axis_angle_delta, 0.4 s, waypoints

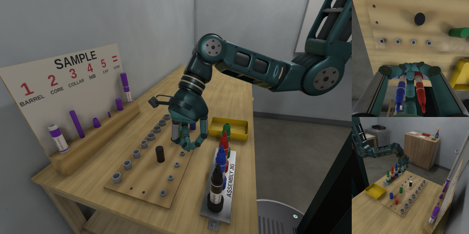R 407 175 107, 1 0 -100, -45 -89 -1, 1, tips 0 -9 152, 8 4 152, -8 5 152. Base. Camera 289 520 406, 35 -79 -50, -93 -36 -6

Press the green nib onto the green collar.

position: -5.9 -6.4 5.2; rotation: -0.58 0.81 0.00 0.5; gripper: 1.2; thumb: 0.0 1.8 -1.1; index: -2.3 -1.3 -1.8; middle: 2.3 -1.3 -1.7
base: 0.0 0.0 0.0
